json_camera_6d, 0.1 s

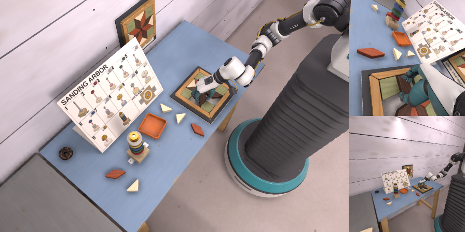R 134 -84 1203, -3 48 88, -99 9 -9, 32, tips 15 23 124, 24 70 125, 7 70 125, -10 41 60, -21 40 54. Base. Camera 1051, 3 -48 -88
{"arm": {"position": [0.134, -0.084, 1.203], "rotation": [0.122, 0.873, -0.471, -0.992, 0.092, -0.087], "gripper": 0.032, "thumb": [0.015, 0.023, 0.124], "index": [0.024, 0.070, 0.125], "middle": [0.007, 0.070, 0.125], "ring": [-0.010, 0.041, 0.060], "little": [-0.021, 0.040, 0.054]}, "base": [0.000, 0.000, 0.000]}

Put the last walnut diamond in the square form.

{"arm": {"position": [0.134, -0.079, 1.211], "rotation": [0.121, 0.874, -0.471, -0.992, 0.091, -0.087], "gripper": 0.017, "thumb": [0.015, 0.027, 0.123], "index": [0.023, 0.067, 0.124], "middle": [0.007, 0.067, 0.124], "ring": [-0.010, 0.041, 0.059], "little": [-0.021, 0.041, 0.053]}, "base": [0.000, 0.000, 0.000]}
